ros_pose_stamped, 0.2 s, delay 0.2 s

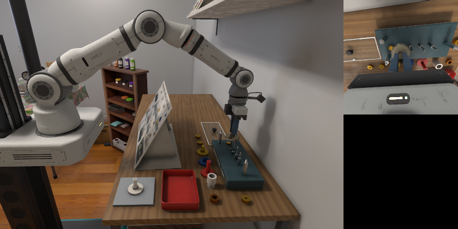R 744 29 937, 0 0 -100, -2 -100 0, 11. Base. Camera 459 -706 1324, 4 92 -39, 100 -4 1
pose: {position: {x: 0.7439, y: 0.0285, z: 0.9373}, orientation: {x: -1.000, y: 0.010, z: 0.002, w: 0.001}}
gripper: {position: 0.0111}
base: {forward: 0.0000, left: 0.0000, turn_left: 0.000}

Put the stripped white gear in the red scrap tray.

pose: {position: {x: 0.7162, y: 0.0056, z: 0.9835}, orientation: {x: -1.000, y: 0.010, z: 0.002, w: 0.000}}
gripper: {position: 0.0001}
